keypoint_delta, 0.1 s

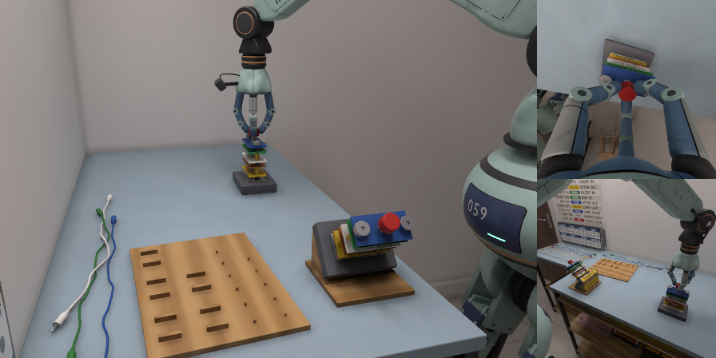R -36 251 1154, -1 100 1, 1 -1 100, 20, tips 0 -17 146, 16 10 146, -16 9 146. Base. Camera 405, 0 32 95, 100 0 0

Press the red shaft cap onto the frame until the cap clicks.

R501508500500500515500500485t500508496i488494494m512494494 B500500500
